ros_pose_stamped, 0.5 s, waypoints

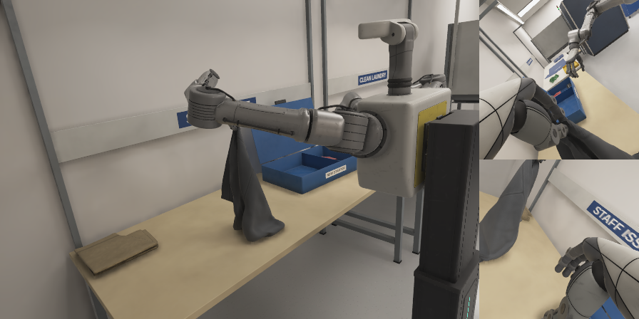R 550 -306 1152, 17 14 -97, 76 61 23, 63, tips 12 11 134, 25 90 135, 6 91 135, -11 91 131. L 657 157 1298, 2 -27 -96, -3 96 -27, 0, tips 18 -49 132, 25 -61 136, 6 -59 134, -11 -55 132. Base. Camera -348 971 1549, 74 -60 -29, -65 -75 -11
right_pose: {position: {x: 0.5497, y: -0.3063, z: 1.1524}, orientation: {x: 0.432, y: 0.895, z: 0.103, w: 0.047}}
right_gripper: {position: 0.0632}
right_thumb: {thumb_x: 0.0120, thumb_y: 0.0109, thumb_z: 0.1343}
right_index: {index_x: 0.0248, index_y: 0.0896, index_z: 0.1352}
right_middle: {middle_x: 0.0064, middle_y: 0.0910, middle_z: 0.1352}
right_ring: {ring_x: -0.0111, ring_y: 0.0912, ring_z: 0.1311}
left_pose: {position: {x: 0.6567, y: 0.1569, z: 1.2983}, orientation: {x: -0.015, y: 0.990, z: -0.137, w: 0.006}}
left_gripper: {position: 0.0000}
left_thumb: {thumb_x: 0.0185, thumb_y: -0.0488, thumb_z: 0.1318}
left_index: {index_x: 0.0248, index_y: -0.0612, index_z: 0.1355}
left_middle: {middle_x: 0.0058, middle_y: -0.0588, middle_z: 0.1344}
left_ring: {ring_x: -0.0114, ring_y: -0.0548, ring_z: 0.1317}
base: {forward: 0.0000, left: 0.0000, turn_left: 0.000}

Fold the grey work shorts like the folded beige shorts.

right_pose: {position: {x: 0.5570, y: -0.2888, z: 1.1464}, orientation: {x: 0.447, y: 0.890, z: 0.085, w: 0.041}}
right_gripper: {position: 0.0610}
right_thumb: {thumb_x: 0.0125, thumb_y: 0.0123, thumb_z: 0.1344}
right_index: {index_x: 0.0248, index_y: 0.0891, index_z: 0.1354}
right_middle: {middle_x: 0.0064, middle_y: 0.0884, middle_z: 0.1353}
right_ring: {ring_x: -0.0111, ring_y: 0.0910, ring_z: 0.1311}
left_pose: {position: {x: 0.6453, y: 0.2199, z: 1.2383}, orientation: {x: -0.016, y: 0.988, z: -0.150, w: 0.003}}
left_thumb: {thumb_x: 0.0200, thumb_y: -0.0676, thumb_z: 0.1224}
left_index: {index_x: 0.0219, index_y: -0.0443, index_z: 0.1285}
left_middle: {middle_x: 0.0056, middle_y: -0.0529, middle_z: 0.1312}
base: {forward: -0.0001, left: 0.0004, turn_left: 0.000}
